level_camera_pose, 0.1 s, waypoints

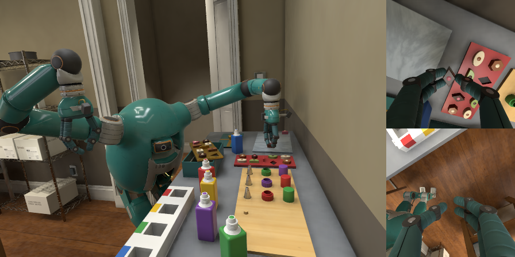R -328 182 631, 0 100 0, -65 0 -76, 12, tips 0 -15 145, 12 14 146, -12 14 147. L 308 319 942, 0 100 -1, 2 -1 -100, 15, tips 0 16 145, 12 -16 146, -12 -16 147. Base. Camera 378, -2 23 97, 100 9 0
R418545408500600500435500424012t500500500i500500500m500500500 L577580486500600499502499400015t500500500i500500500m500500500 B500500500

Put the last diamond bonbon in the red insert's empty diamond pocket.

R418545408500600499435500424011 L574580474500600499561499421000t500495498i500504499m500506498
